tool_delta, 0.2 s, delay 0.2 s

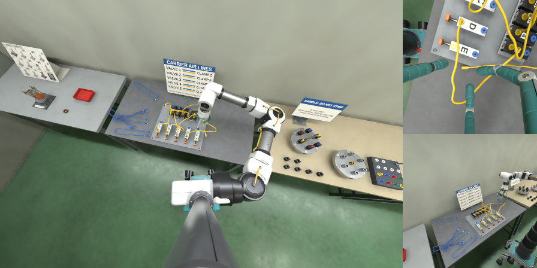R -5 877 425, -11 99 5, 39 0 92, 44, tips 0 -47 200, 17 10 199, -17 10 199. Base. Head -2 69. Camera 1137, 0 93 36, 100 0 0

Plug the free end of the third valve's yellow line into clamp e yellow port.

R429477513513506464501t500500500i500500500m500500500 B500500500
